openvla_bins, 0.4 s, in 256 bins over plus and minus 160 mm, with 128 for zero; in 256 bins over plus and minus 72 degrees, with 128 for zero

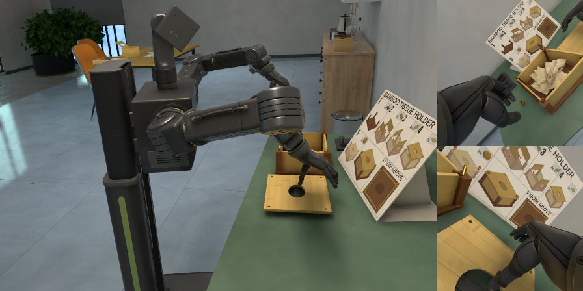R 299 113 1123, 9 93 36, 98 -2 -20, 81, tips 13 -11 103, 18 88 105, 3 90 105, -11 90 102, -23 86 87. L 241 -179 1460, 6 93 36, -93 -8 36, 20, tips 12 -23 104, 18 -55 106, 3 -56 106, -11 -56 102, -23 -58 92. Base. Camera 592, -6 -93 -37

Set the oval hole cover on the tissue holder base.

128 134 130 128 128 128 255 128 128 128 128 128 128 128 128 128 128 128 128 128 128 128 128 128 128 128 128 128 64 128 128 128 128 128 128 128 128 128 128 128 128 128 128 128 128 128 128
